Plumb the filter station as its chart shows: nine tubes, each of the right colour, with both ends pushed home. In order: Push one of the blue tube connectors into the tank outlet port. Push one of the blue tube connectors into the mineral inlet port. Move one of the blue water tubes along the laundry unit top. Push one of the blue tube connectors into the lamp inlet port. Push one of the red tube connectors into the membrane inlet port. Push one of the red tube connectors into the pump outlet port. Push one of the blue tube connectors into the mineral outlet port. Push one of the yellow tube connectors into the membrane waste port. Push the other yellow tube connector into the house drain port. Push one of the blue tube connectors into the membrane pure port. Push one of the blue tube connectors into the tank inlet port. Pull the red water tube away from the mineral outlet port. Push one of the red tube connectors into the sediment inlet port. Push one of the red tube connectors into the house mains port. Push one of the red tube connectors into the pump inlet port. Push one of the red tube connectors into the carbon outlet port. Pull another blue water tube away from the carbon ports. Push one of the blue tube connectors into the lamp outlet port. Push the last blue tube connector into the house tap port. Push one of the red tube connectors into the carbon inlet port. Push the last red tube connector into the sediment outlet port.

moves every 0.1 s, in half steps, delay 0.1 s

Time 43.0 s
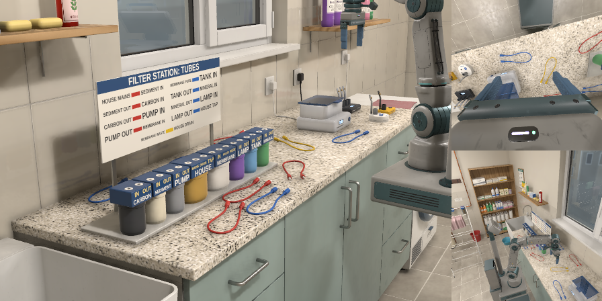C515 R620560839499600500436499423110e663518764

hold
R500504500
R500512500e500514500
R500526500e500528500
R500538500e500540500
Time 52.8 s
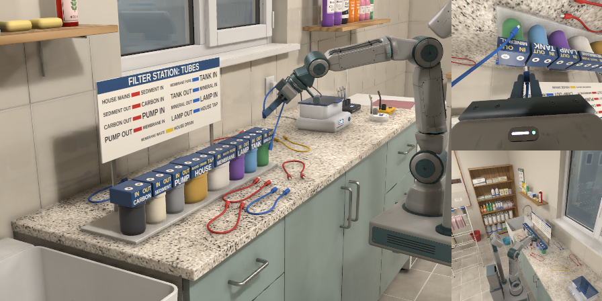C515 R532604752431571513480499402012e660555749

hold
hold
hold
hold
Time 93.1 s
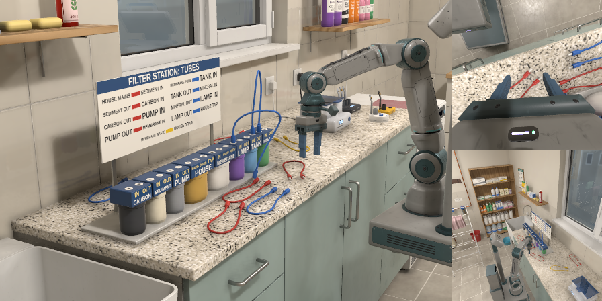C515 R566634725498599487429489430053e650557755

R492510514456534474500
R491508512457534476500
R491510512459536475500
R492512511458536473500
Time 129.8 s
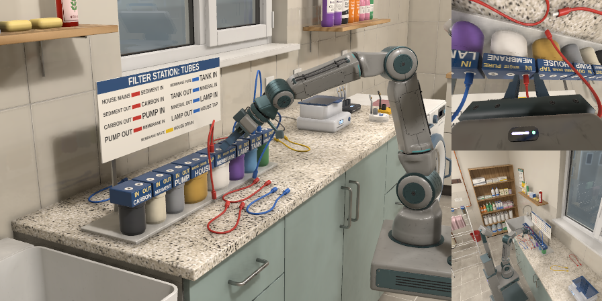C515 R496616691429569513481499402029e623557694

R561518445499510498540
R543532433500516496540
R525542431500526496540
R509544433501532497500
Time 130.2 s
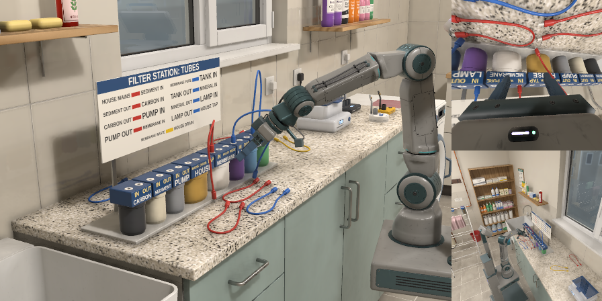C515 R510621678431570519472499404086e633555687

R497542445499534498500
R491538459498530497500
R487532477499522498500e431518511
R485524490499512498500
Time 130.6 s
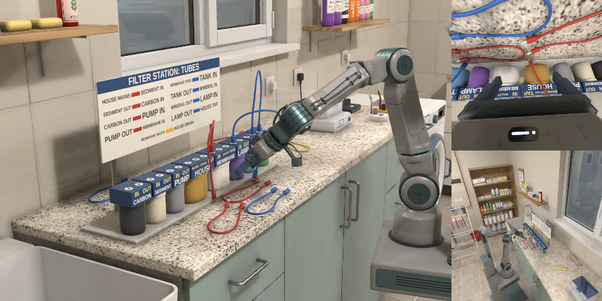C515 R510629668438572533453500412109e619558689

R490514499
R497504499500502500500
hold
hold
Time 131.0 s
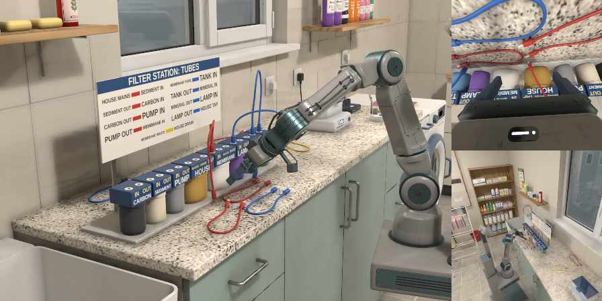C515 R508632667441572536448500415109e613560690

R488526507511488496460
R477552513523478492460
R462566519526474490460
R456558520523476492464
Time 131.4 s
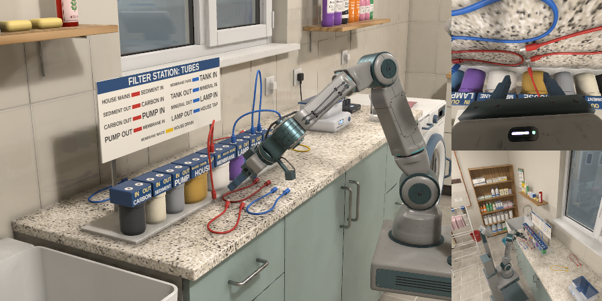C515 R505639669440570538457511410069e608561691

R452544520518482495500
R449528519514488497500
R456514515508494498500
R464506513
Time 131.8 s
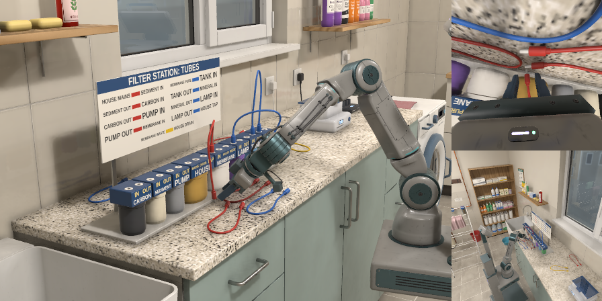C515 R494647673438568539468524408033e597567692

R474500510
R479500507
R487500505
hold
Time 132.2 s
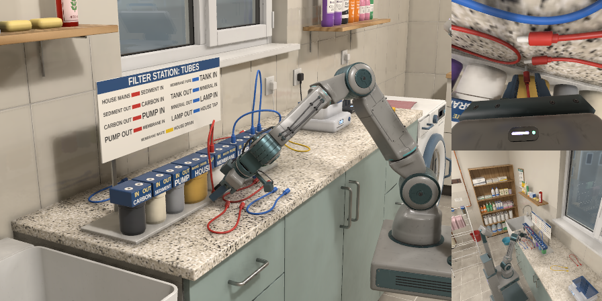C515 R489648675438568539469524408033e593569694

hold
R503498501500500500466
hold
R500500500
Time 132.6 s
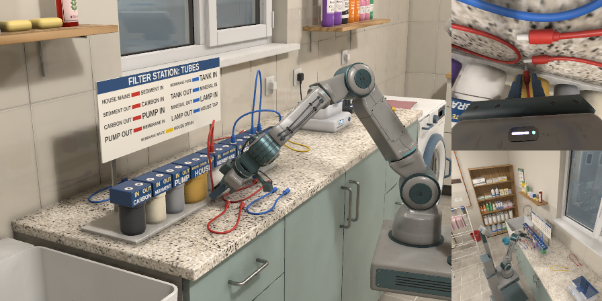C515 R489648675438568539469524408013e592570694

hold
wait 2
R512476493
R521450484498500501500e530482500
R520422475495504503500e533482498
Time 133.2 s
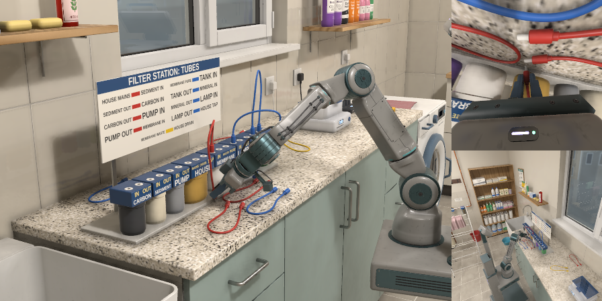C515 R489646674438568539469524408012e593569693

R507412471492508502500
R490406462490510503500
R477408458489510504500
R465414458490512506500
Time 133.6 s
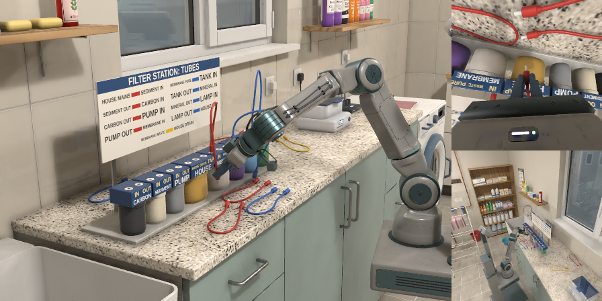C515 R491629668439569538464519409012e599566692

R457420455488514507500
R444432453486514508500
R431448458485514506500
R426476475487514505500
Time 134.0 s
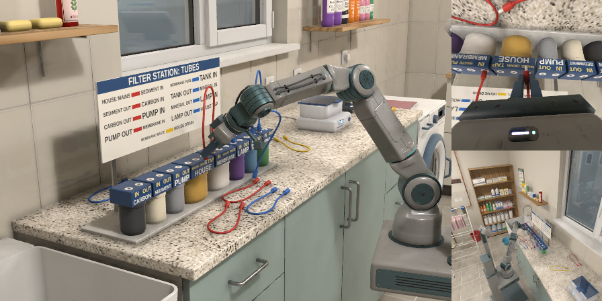C515 R482612658440570537455509411012e590571687

R431498491490510506500
R444508506496506505500
R459508513
R478506510
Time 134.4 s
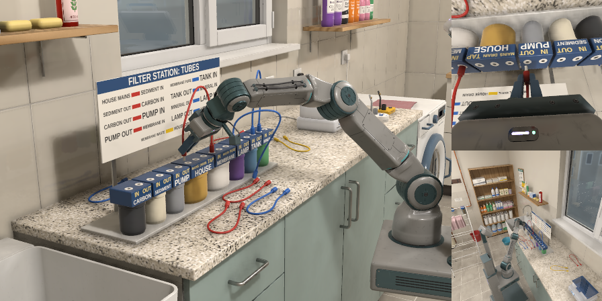C515 R468609655441572536448501414012e577582680

R491502505
hold
hold
hold
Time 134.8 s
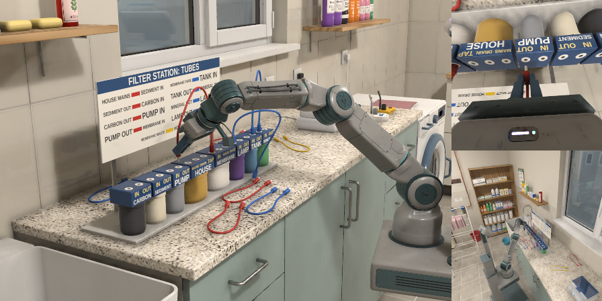C515 R465610656440571537448501414012e575584679

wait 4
R500510500
R498520501498500501500
R498520501e498500513
R500514500
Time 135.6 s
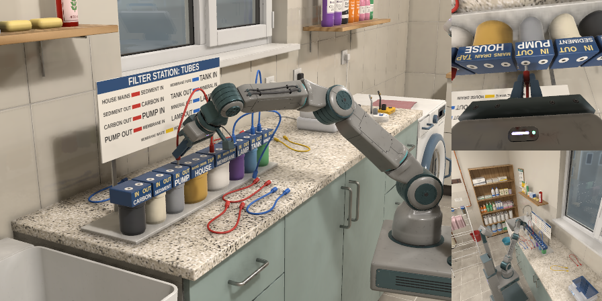C515 R465613657440571536448500415012e575584680

R500514500
R500518500
R500522500
R500526500
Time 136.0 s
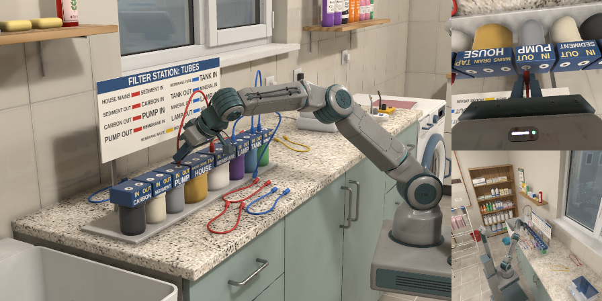C515 R465615657440571536448500414012e575584681

R500524500
R499526498
R499522498
R499518498
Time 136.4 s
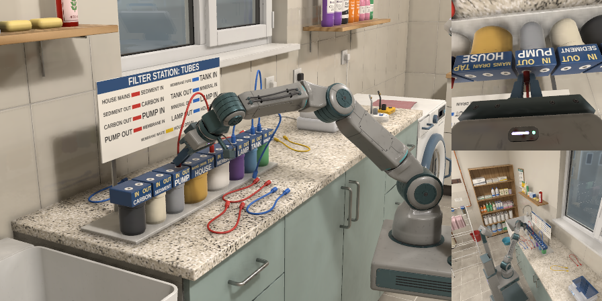C515 R465617657439570536448499414012e576583682

R499510498
R500500500
R500498500
hold
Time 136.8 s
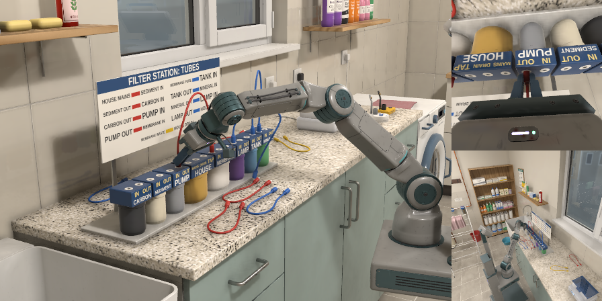C515 R465617657440571536448500414012e575583682

R500498500
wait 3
R500500500500500500517
hold
hold
